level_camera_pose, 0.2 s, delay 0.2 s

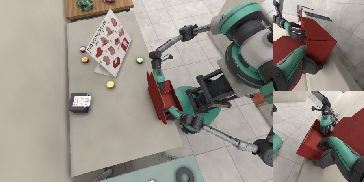R 145 807 402, 6 98 -18, 20 -19 -96, 51, tips 15 17 124, 21 83 125, 4 84 125, -13 82 122, -27 83 109. L 167 840 185, -61 78 -16, 23 -2 -97, 4, tips 14 -31 125, 20 -50 124, 5 -50 124, -12 -50 121, -27 -50 108. Base. Camera 1639, -3 91 41, 100 3 0
R536702350506598482520481404051t500500500i500500500m500500500r500500500l500500500 L542710296439578484523498403004t500500500i500500500m500500500r500500500l500500500 B500500500

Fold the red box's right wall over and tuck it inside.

R536706351505599489520488403039t500507499i500493500m500493500r500499500l500493500 L542714297439578485522498402000t504475491i500509496m500503498r500501500l500499500
